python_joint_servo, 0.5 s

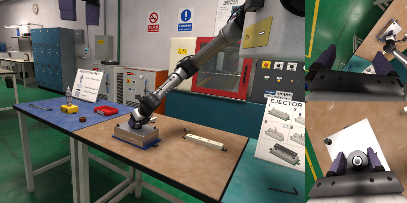R joints 46 37 -90 90 12 -78 -65, 506 -263 89, 49 -41 -77, -64 -77 0, 53. L joints 106 31 -99 91 -77 86 54, 568 132 522, 4 -4 -100, -8 -100 4, 94. Torso joints 543. Base. Camera 289 629 439, 15 -96 -24, -98 -16 6
right.servo_j([0.794, 0.647, -1.577, 1.578, 0.213, -1.363, -1.130])
right.gripper.move(0.053)
left.servo_j([1.853, 0.543, -1.725, 1.580, -1.340, 1.504, 0.937])
left.gripper.move(0.094)
torso.move(0.543)
base.move(0.000, 0.000, 0.000)

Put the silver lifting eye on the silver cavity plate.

right.servo_j([0.804, 0.662, -1.562, 1.617, 0.232, -1.408, -1.122])
right.gripper.move(0.066)
